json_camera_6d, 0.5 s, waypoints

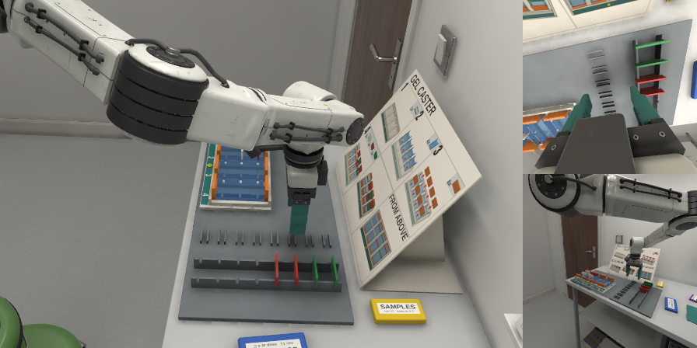R 67 75 975, -4 82 57, 0 57 -82, 72. Base. Camera 707, 5 -82 -57
{"arm": {"position": [0.067, 0.075, 0.975], "rotation": [0.999, 0.038, 0.021, -0.004, 0.567, -0.824], "gripper": 0.072}, "base": [0.000, 0.000, 0.000]}

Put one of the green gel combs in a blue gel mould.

{"arm": {"position": [0.097, 0.146, 0.917], "rotation": [0.999, 0.045, 0.026, -0.004, 0.566, -0.824], "gripper": 0.072}, "base": [0.000, 0.000, 0.000]}
